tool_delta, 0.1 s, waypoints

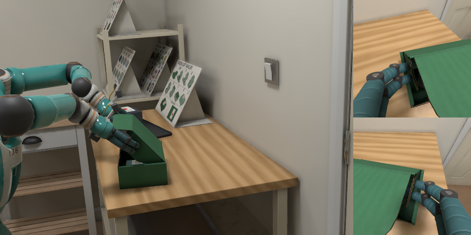R -163 407 1251, 71 66 25, 35 -2 -94, 1, tips 0 -9 145, 12 11 146, -12 6 146. L -181 408 1453, 73 67 -12, -19 3 -98, 1, tips 0 9 145, 12 -12 146, -12 -7 146. Base. Camera 539, -2 25 97, 100 6 0

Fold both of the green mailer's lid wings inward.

R492500503502499498499t500504498i500490497m500499499 L492500503498499502499t500497499i500512496m500504499 B500500500
